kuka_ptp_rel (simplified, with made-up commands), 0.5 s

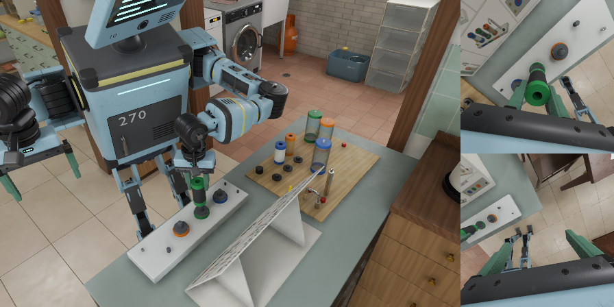R joints 131 65 -83 113 -70 111 -127, 391 -331 1183, 0 0 -100, 0 -100 0, 110. L joints 100 18 -83 107 83 -96 49, 402 20 983, 0 0 -100, -64 -77 0, 40. Torso joints 466. Base. Camera 1023 -263 1650, -65 42 -63, 56 83 -2

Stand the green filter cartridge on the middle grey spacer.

L: PTP_REL {A1 -1.65, A2 0.26, A3 -1.21, A4 -0.01, A5 -2.01, A6 1.24, A7 -0.27}
L: GRIP(29.5)
